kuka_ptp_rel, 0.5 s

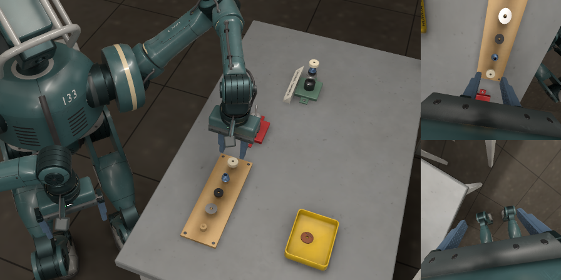R joints 111 15 -87 91 -69 98 -103, 417 -7 90, 0 0 -100, 0 -100 0, 110. L joints -3 126 11 106 126 -87 -25, 365 395 103, -2 1 -100, -70 -71 1, 42. Torso joints 204. Base. Camera 1065 40 1046, -60 25 -76, 38 92 0

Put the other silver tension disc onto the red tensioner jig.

R: PTP_REL {A1 0.07, A2 -0.02, A3 0.05, A4 0.00, A5 0.05, A6 0.06, A7 0.04}
L: PTP_REL {A1 -24.26, A2 8.57, A3 19.59, A4 -7.68, A5 1.23, A6 5.64, A7 8.42}
